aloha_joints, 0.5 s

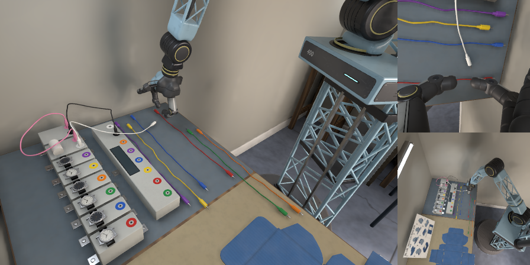R joints 8 52 -3 111 -35 7 86, 693 -153 86, 17 -15 -98, 46 -86 21, 24, tips 0 -25 158, 30 124 158, 0 23 161, -30 125 157. Torso joints 693. Base. Camera 756 662 612, -22 -76 -61, -97 21 9
[0.146, 0.914, -0.054, 1.933, -0.610, 0.126, 1.494, 0.16, 0.000, -0.025, 0.158, 0.030, 0.124, 0.158, 0.000, 0.023, 0.161, -0.030, 0.125, 0.157, 0.693, 0.000, 0.000, 0.000]

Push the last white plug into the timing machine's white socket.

[0.022, 1.077, -0.051, 1.656, -0.726, 0.640, 1.318, 0.16, 0.000, -0.024, 0.158, 0.030, 0.125, 0.157, 0.000, 0.023, 0.160, -0.030, 0.125, 0.156, 0.693, 0.000, 0.000, 0.000]
